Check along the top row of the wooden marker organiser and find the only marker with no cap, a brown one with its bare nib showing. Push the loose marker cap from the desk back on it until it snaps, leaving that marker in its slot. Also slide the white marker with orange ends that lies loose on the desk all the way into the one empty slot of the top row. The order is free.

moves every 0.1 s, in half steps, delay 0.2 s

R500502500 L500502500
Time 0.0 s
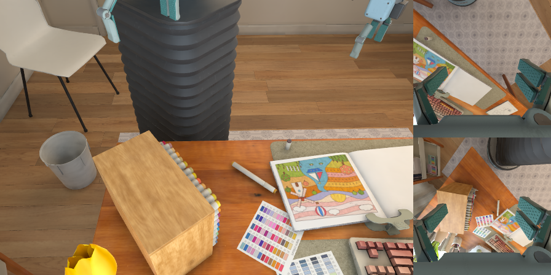C548 R470566379500600500569500573120e421483403 L610604429500600500569500573120e568564469

hold
R500506498500504498500
R501510494501510494500
R502516489503518491500
R504524487504524487500
R505530485505530485500
R511536482507538481500
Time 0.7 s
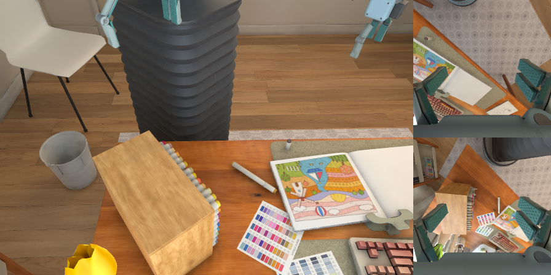C548 R471568378505600502575495566120e418487400 L610604429500600500569500573120e568564469

R517542481510544478500
R523546482514550475500
R531550482515554473500
R542552486519560470500
R551554491526564467500
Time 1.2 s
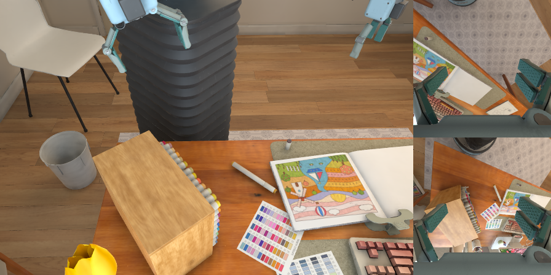C548 R475579373526596506591473530120e405507388 L610604429500600500569500573120e568564469

R558550496530566466500e480654481 Le500498498
R567548498536568465500e497652492 Le500498500
R574542503543566466500
R578534506547564465500
R581528510549564465500
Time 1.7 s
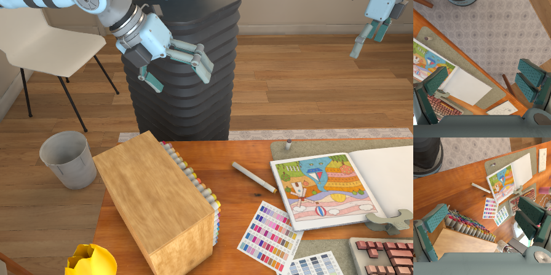C548 R490592371558581507577448464120e399546382 L610604429500600500569500573120e568564469

R581520512551560466500
R576510515551554468500
R570504516552548470500
R562502515550542473500
R553498513544536476500
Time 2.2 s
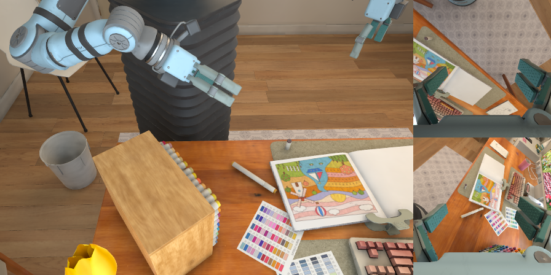C548 R511598374581558502528463411120e409583389 L610604429500600500569500573120e568564469

R545496510539530479500
R534494510532524484500
R524496508522516488500
R515498503513510494500
R506500501506504497500
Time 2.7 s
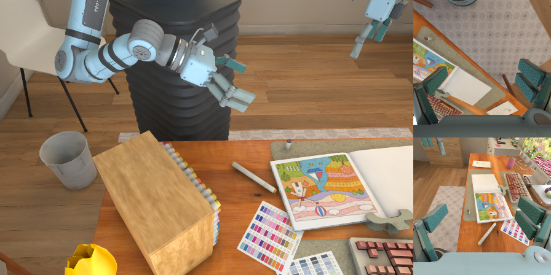C548 R523597377590543495497496400120e421600400 L610604429500600500569500573120e568564468

hold
hold
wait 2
R500504502
hold
hold
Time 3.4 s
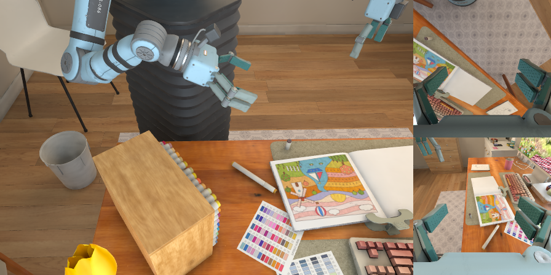C548 R524596377591541495494500400120e424602402 L610604429500600500569500573120e568564469

R511520506500498500460
R524540512500498498460
R540566517500498498460
R553588525500496498460
R562600529500496498460
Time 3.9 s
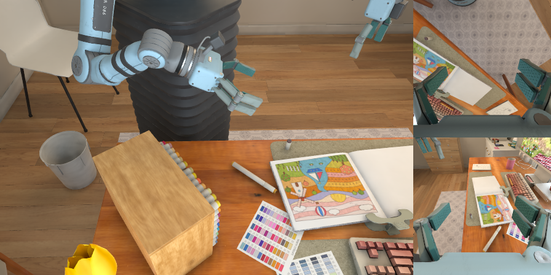C548 R528602378592539495495500400105e428606406 L610604429500600500569500573120e568564469

R562600529499496496461
R562604529500496498500
R560604530500496498500
R560602530500496498500
R558598526500496498500
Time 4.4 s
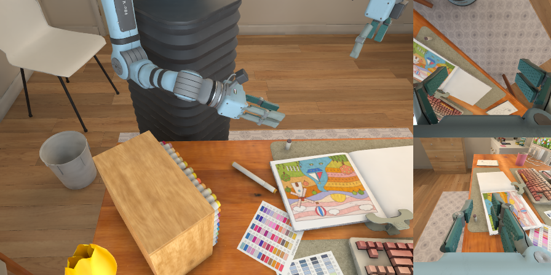C548 R545628386593536500500500400036e446615426 L610604429500600500569500573120e568564468

R544578520500496500500
R529554515
R512528508500500502500
R502510502
hold
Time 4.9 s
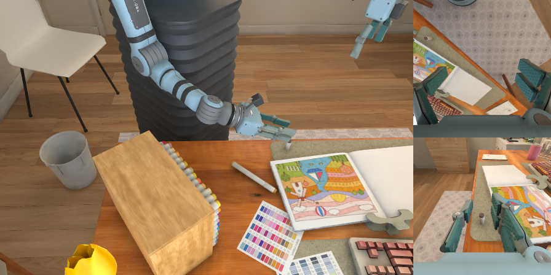C548 R557647392594534503503500400036e459614429 L610604429500600500569500573120e568564469

hold
hold
R500504500
R502506500
R504510499
R506520499
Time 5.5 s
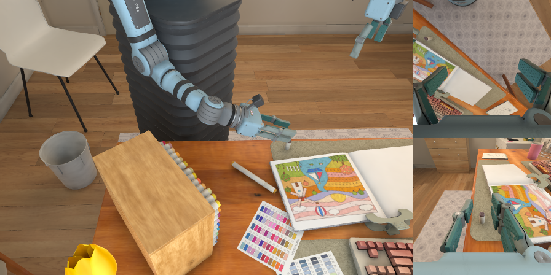C548 R557648392594534503503500400036e460614429 L610604429500600500569500573120e568564469

R510530500
R512534500
R510532500
R506530499
R502526500
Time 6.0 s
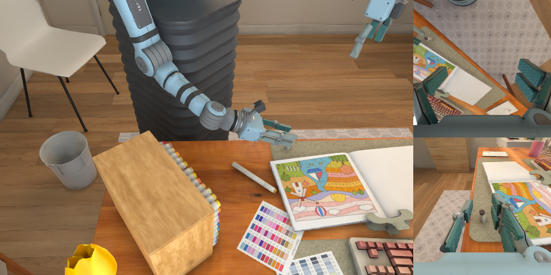C548 R559653392594534503503500400036e463613427 L610604429500600500569500573120e568564469

R498518500
R498514500
hold
hold
hold
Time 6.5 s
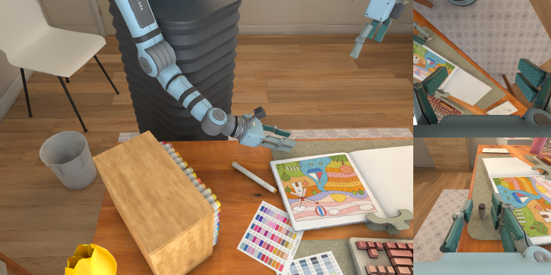C548 R560659392594534503503500400036e466611425 L610604429500600500569500573120e568564469

hold
R500504500500500500464
hold
hold
hold
hold
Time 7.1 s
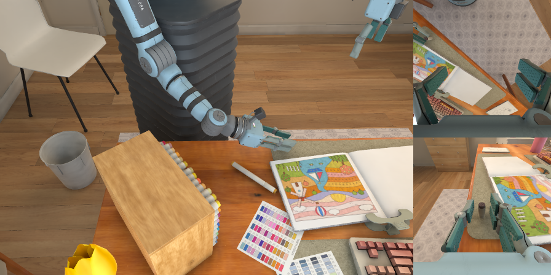C548 R560659392594534503503500400024e466611425 L610604429500600500569500573120e568564469

hold
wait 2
R500496500 L500498500
R500484500e500484502 L500484500e500482500
R500468500e500464500 L500466500e500464500
R500452500e500454502 L500452500e500452500
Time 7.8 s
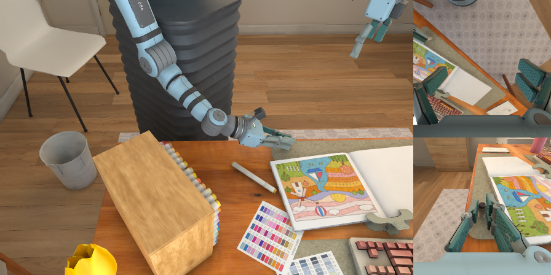C548 R560659392594534503503500400014e466611425 L610604429500600500569500573120e568564468

R500448502e497456505 L498448502e500450500
R500452502e497458505 L498452500e500454500
R498462500e498458500 L498462500e500458500
R500468500e502458498 L500470500e500462500
R500478500e505456495 L500478500e498466502
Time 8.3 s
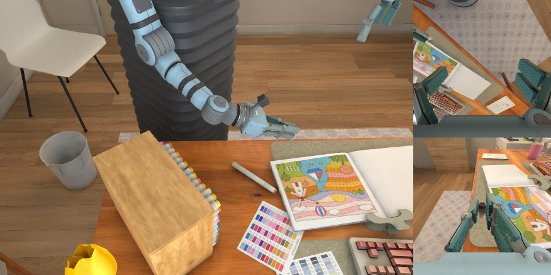C548 R560646392594534503503500400014e465601426 L610591429500600500569500573120e568553468

R500494500
hold
L500504500
hold
hold
